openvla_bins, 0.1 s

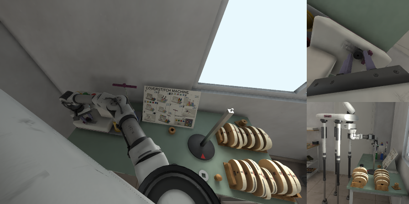R -476 125 748, 1 66 75, -83 42 -36, 33. Base. Head 29 46. Camera 1480, 0 -70 -72

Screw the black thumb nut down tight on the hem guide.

128 128 128 128 152 155 52 128 128 128 128 128
